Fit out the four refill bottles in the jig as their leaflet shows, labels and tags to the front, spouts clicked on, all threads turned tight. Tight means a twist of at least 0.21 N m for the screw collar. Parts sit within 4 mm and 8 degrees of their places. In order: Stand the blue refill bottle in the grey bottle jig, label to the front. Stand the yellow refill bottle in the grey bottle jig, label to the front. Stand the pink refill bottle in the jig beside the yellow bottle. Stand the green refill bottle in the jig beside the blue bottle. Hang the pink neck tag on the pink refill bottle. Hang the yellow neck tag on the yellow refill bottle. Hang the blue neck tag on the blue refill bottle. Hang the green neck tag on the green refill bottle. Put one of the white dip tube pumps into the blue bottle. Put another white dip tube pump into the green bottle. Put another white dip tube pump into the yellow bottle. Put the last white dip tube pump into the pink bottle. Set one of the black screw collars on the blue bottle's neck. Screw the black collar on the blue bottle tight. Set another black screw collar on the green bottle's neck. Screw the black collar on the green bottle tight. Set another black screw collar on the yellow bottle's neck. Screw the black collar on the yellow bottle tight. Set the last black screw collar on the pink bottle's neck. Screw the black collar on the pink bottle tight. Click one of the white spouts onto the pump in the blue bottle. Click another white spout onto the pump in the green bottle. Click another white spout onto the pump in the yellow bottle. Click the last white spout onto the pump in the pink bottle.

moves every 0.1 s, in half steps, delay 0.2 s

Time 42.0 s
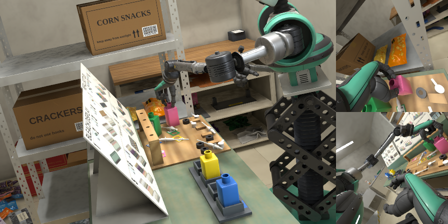C520 R567631680546501411411500454051t515514624i524580626m506580625r490540566l479539560e649648736 L472648682499600499560499420027t515475624i524435625m506432625r490460566l479461560e527591590

Lt500495500i500506500m500504500
Lt500500499i500501500m500504501
Lt500498499i499502499m501500500
L500496500t501492498i499504498m500501499l500500499
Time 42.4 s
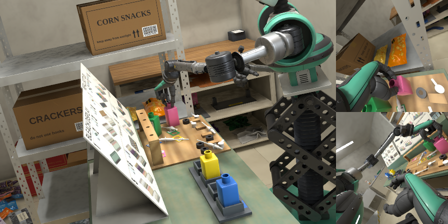C520 R567631680546501411411500454051t515514624i524580626m506580625r490540566l479539560e649648736 L472648682499600499560499420019t515471625i524439626m506436625r490460566l479461560e527591590

L500490500t501487497i499506498m500503498r500500497l501500497
L502480495498502501500
L504472488498506501500r500500497l501499497
L507466469500514500500t501490498i499507498m500504498r500500497l501499497
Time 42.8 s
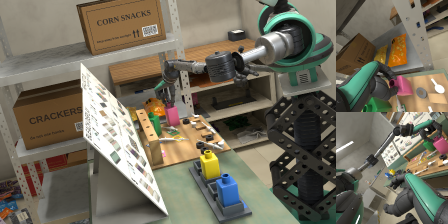C520 R567631680546501411411500454051t515514624i524580626m506580625r490540566l479539560e649648736 L472647682499600498560499420017t515470624i524440625m506437625r490460565l479461559e527591590

L513464445502522499500r500500497e522486453
L519466417502534499500m500505498r500500497l500500498e536488432
L525468394500544500500t502488497i498507498r500500497l500500498
L527476378499550498500t502486496m500505498l500500498
